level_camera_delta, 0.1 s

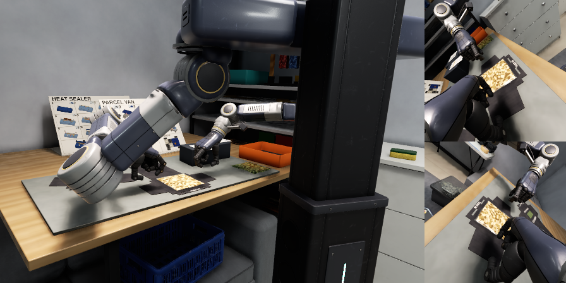R -9 318 1055, -5 100 -5, -75 -7 -65, 25, tips 16 19 106, 16 75 108, 6 43 74, -10 40 66, -21 39 59. L -192 316 901, 6 100 6, -75 8 -66, 26, tips 17 -19 107, 16 -75 107, 6 -44 74, -10 -40 66, -21 -39 59. Base. Camera 363, 1 20 98, 100 -4 0

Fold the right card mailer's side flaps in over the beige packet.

R501501502500500500500t500500500i500500500m500500500r500500500l500500500 L501503498500501500501t500500500i500500501m500500500r500500500l501500499 B500500500
